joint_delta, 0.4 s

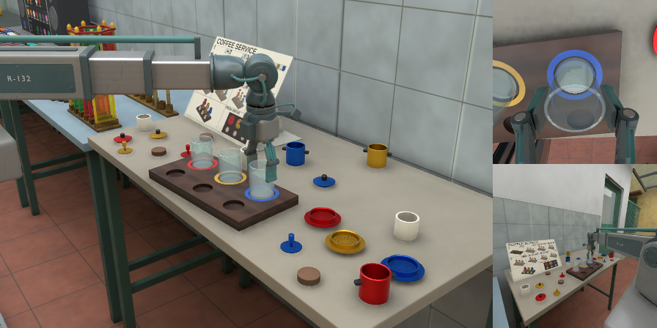R joints 34 88 101 101 0 -88 -34, 603 -367 80, 0 -1 -100, 0 -100 1, 56. Torso joints 637. Base. Camera -66 -1235 585, 53 74 -41, 81 -59 -2

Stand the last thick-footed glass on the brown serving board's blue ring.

R500496500500500504500511
